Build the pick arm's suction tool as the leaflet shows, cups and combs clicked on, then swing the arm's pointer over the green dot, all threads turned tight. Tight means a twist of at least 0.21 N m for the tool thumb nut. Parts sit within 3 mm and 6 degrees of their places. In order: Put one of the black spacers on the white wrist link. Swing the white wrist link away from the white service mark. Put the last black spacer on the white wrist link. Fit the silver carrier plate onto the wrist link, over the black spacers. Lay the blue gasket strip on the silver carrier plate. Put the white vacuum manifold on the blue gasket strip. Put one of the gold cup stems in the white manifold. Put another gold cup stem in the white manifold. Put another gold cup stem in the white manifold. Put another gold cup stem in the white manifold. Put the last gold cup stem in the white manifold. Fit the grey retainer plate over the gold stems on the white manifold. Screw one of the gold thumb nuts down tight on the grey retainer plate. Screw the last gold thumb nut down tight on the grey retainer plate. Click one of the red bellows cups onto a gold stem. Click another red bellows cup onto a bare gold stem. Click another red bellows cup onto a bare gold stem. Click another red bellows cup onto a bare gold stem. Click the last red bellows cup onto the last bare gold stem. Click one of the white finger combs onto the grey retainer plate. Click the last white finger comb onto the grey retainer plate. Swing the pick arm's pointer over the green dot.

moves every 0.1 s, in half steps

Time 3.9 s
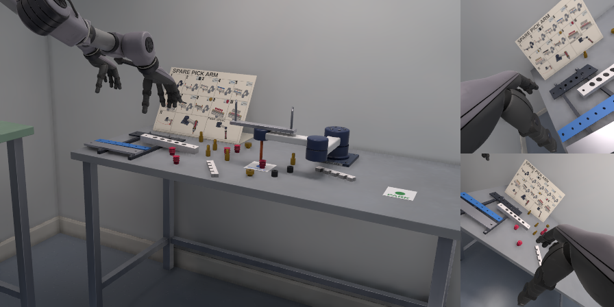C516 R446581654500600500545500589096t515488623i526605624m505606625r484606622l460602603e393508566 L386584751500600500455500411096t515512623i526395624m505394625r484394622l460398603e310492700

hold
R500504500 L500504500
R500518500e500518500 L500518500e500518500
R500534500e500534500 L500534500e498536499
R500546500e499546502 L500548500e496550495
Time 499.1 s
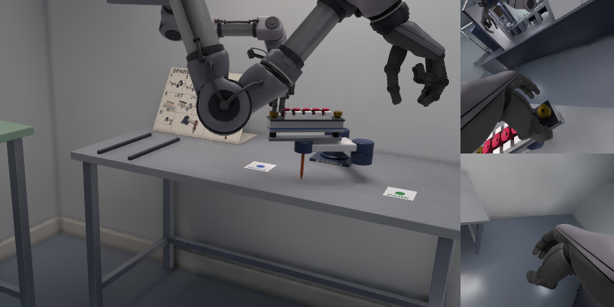C516 R584538484500600500600500507034t515522624i523571625m505571625r489540566l473538559e500544478 L538578656499600500485500599072t515497624i524410625m505410625r489460566l473463560e458519680

L500540500
L500534500
L500524500
L500514500
L500506500
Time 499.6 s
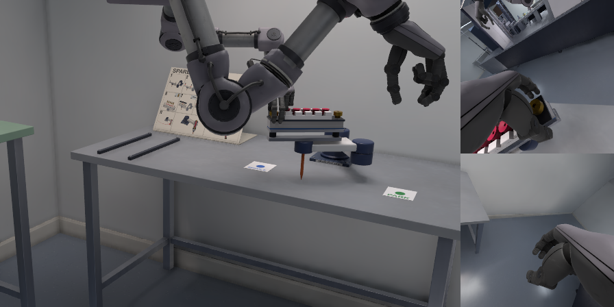C516 R584538484500600500600500507034t515522624i523571625m505571625r489540566l473538559e500544478 L538585655499600500485500599072t515497624i524410625m505410625r489460566l473463560e458526674

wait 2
Lt500498500i500502500m500502500
Lt500495500i499506500m500505500
Lt500491500i499509500m500508500
Lt500489500i499510500m500510500
Lt500490500i499505500m500510500
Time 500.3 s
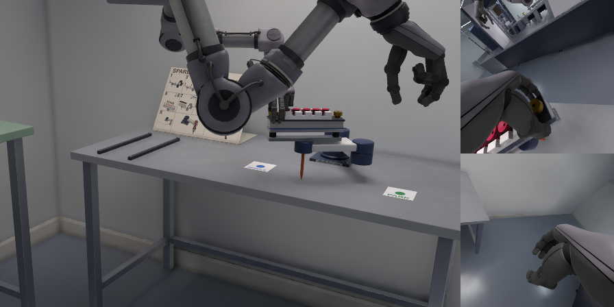C516 R584538484500600500600500507034t515522624i523571625m505571625r489540566l473538559e500544478 L538586655499600500485500599059t515490624i524417625m505416625r489460566l473463560e458526674

Lt500502500i500500501m500505500
Lt500492499i500504500m500503499r500500499l500500499
Lt501482498i499510499m500507498r500500497l500500497
Lt502473495i499513498m500512497
Lr500500497l500500497
Lt502473495i499515498m500514497r500500497l500500498
L500500500l500500498
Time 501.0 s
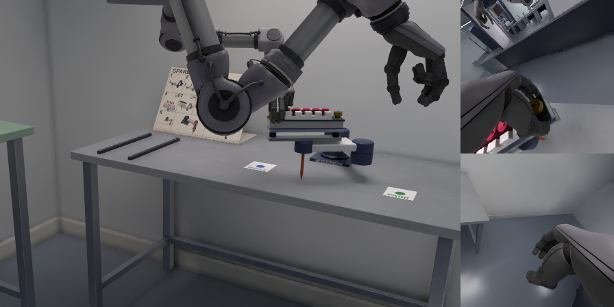C516 R584538484500600500600500507034t515522624i523571625m505571625r489540566l473538559e500544478 L538586656499600500485500599052t515487624i524419626m505419625r489460562l473463556e458526674

Lr500500497l500500498
L501500498
L507500492500496500500r500499497l500499498
L513500482500492500500
L525500466500486500500
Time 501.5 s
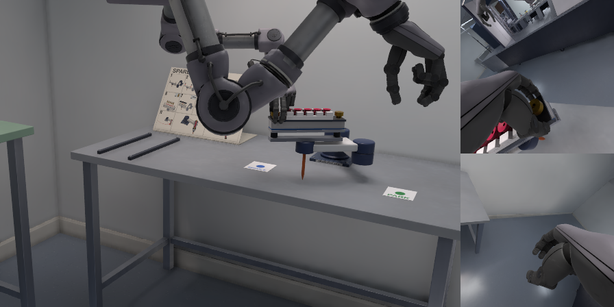C516 R583538485500600501600500507034t515522624i523571625m505571625r489540566l473538559e500544478 L539586653499600500481500598052t514488624i523421626m505420625r488459558l473462553e459527672

L535500451500480500500i499513498r500499498l500499498
L546500441499476497500
L554500432498472499500
L558500432500472500500
L563500435500472500500t504471495m500512497r500499500l500499499
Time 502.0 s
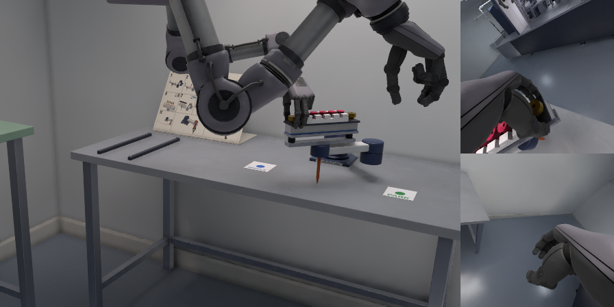C516 R583538484500600500600500507034t515522624i523571625m505571625r489540566l473538559e500544478 L553586638499600500458500591052t514489624i523421625m505421625r488458556l472461551e465540656

L568500438499472497500
L570500444501472498500
L572500447500472500500
L575500451500472500500
L577500455501472498500
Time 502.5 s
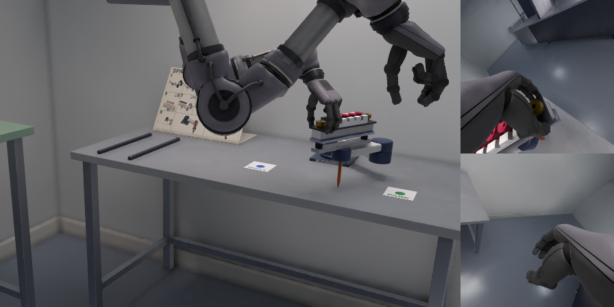C516 R583538484500600500600500507034t515522624i523571625m505571625r489540566l473538559e500544478 L572586625499600500436500577052t514489624i523421625m505421625r488457556l472460550e480548632

L579500456501470498500
L580500461501472498500
L582500467501472498500
L584500470501472498500
L588500472499472497500
